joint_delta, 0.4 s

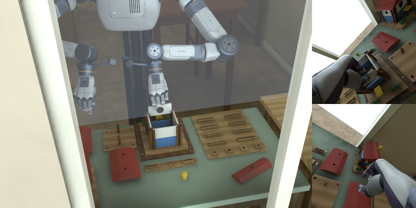R joints 68 38 -87 111 34 -77 78, 548 -108 200, 0 0 -100, 100 0 0, 11, tips 15 28 125, 15 65 125, 6 43 74, -10 40 66, -21 39 59. L joints 37 40 -69 126 11 -95 77, 440 137 147, -1 7 -100, -99 -13 0, 0, tips 19 -38 124, 18 -55 124, 6 -43 74, -10 -40 66, -22 -39 60. Torso joints 831. Base. Camera 1729 257 1066, -81 -8 -57, -6 100 -4

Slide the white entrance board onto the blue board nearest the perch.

R500500500500500500500499t500500500i500500500m500500500r500500500l500500499 L484499491479480525505500t501494498i500505498r500500501l500500500 B500500500
